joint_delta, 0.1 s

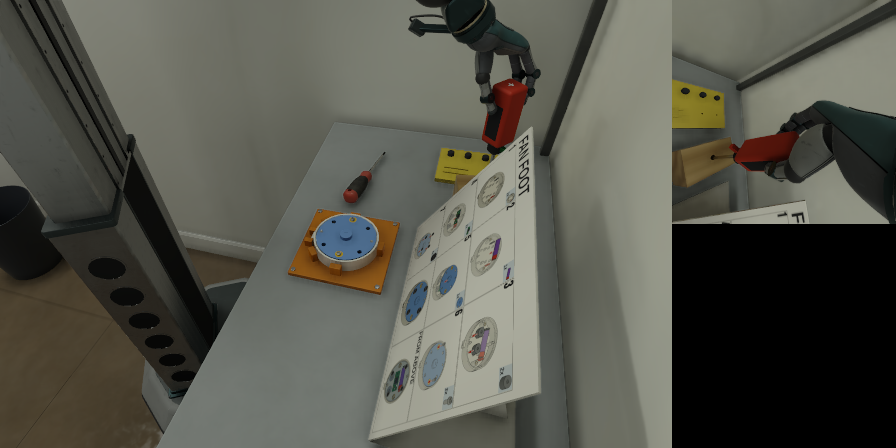R joints 12 66 98 -29 -31, 640 -132 257, 12 -34 -93, 98 21 5, 38, tips 15 19 124, 23 71 125, 6 73 125. Torso joints 956. Base. Camera 248 -704 632, 11 69 -71, 98 -21 -5

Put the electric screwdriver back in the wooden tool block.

R499538473488501485t500514497i499493498m500493498 B500500500
